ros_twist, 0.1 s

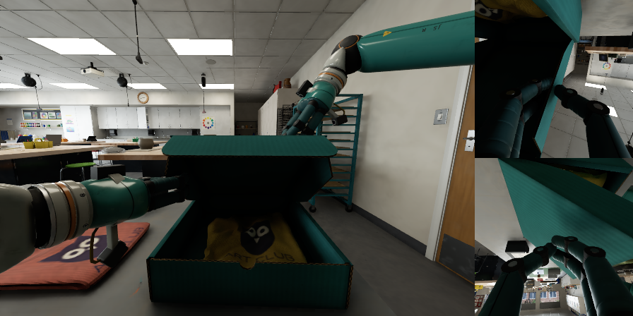R 542 -127 223, -5 59 -80, -100 -7 1, 0, tips 0 -5 145, 12 5 146, -12 4 147. L 498 95 152, 90 -43 -8, 43 90 0, 0, tips 0 8 145, 12 -7 146, -12 -8 146. Base. Head -3 8. Camera 197 -5 240, 99 -5 -14, -5 -100 0

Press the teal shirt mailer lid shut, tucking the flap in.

right_twist: {linear: {x: -0.012, y: 0.097, z: -0.076}, angular: {x: -0.07, y: -0.01, z: 0.08}}
right_gripper: {position: 0.000}
right_thumb: {thumb_x: 0.000, thumb_y: 0.000, thumb_z: 0.000}
right_index: {index_x: 0.000, index_y: 0.000, index_z: 0.000}
right_middle: {middle_x: 0.000, middle_y: 0.000, middle_z: 0.000}
left_twist: {linear: {x: 0.000, y: 0.000, z: 0.000}, angular: {x: 0.00, y: 0.00, z: 0.00}}
left_gripper: {position: 0.000}
left_thumb: {thumb_x: 0.000, thumb_y: 0.000, thumb_z: 0.000}
left_index: {index_x: 0.000, index_y: 0.000, index_z: 0.000}
left_middle: {middle_x: 0.000, middle_y: 0.000, middle_z: 0.000}
cmd_vel: {linear: {x: 0.000, y: 0.000}, angular: {z: 0.00}}
head: {pan: 0.00, tilt: 0.00}
